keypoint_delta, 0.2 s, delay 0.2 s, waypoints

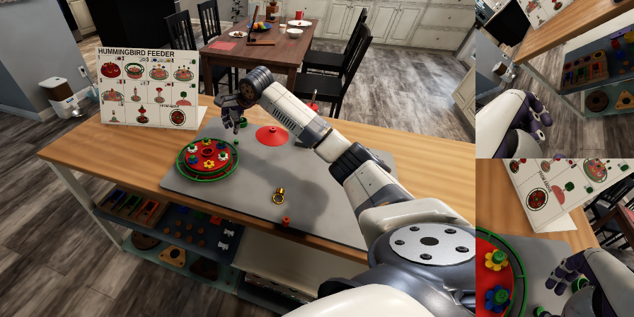R -20 450 628, 0 100 0, -53 0 85, 27, tips 15 25 124, 24 68 125, 7 68 125, -10 40 65, -21 39 59. L -503 471 69, -1 100 9, 14 9 -99, 23, tips 17 -20 106, 16 -73 108, 6 -44 74, -10 -40 66, -21 -39 59. Base. Head -33 44. Camera 547, 0 69 72, 100 0 0

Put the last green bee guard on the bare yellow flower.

R521511519502500496498500504t500500500i500500500m500500500r500500500l500500500 L500500501501501494499501503t500500500i500500500m500500500l501501500 B500500500 E502500
